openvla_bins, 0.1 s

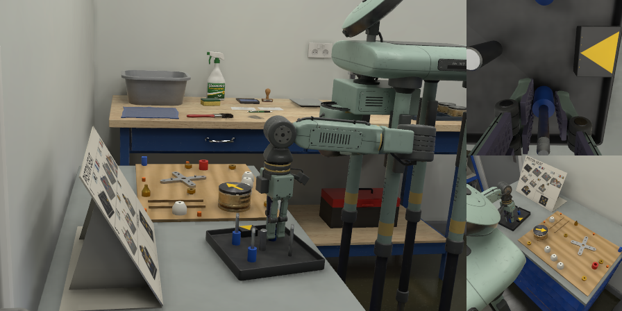R 98 181 1403, -5 97 25, -37 -25 89, 21. Base. Camera 1415, 5 -97 -25

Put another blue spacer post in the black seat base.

128 128 128 128 128 128 70 128 128 128
